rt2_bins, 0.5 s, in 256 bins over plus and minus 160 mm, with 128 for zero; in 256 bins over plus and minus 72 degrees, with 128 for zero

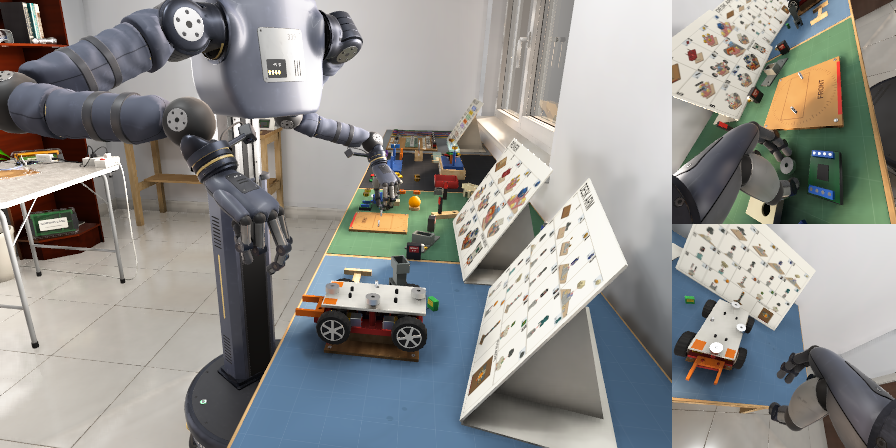R 470 -331 942, 0 0 -100, 97 26 0, 36, tips 15 21 124, 24 72 125, 6 72 125, -10 40 66, -21 40 59. L 43 460 765, -1 0 -100, -95 31 1, 31, tips 16 -22 125, 24 -69 125, 6 -68 125, -10 -40 66, -21 -39 60. Base. Camera 995 -687 1216, -68 66 -33, 70 72 0

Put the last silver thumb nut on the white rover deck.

0 128 128 128 128 128 128 160 128 128 128 128 128 128 128 128 128 128 128 128 128 128 128 128 128 133 128 128 128 216 128 125 127 128 133 128 128 133 128 128 128 128 128 128 128 128 128 128
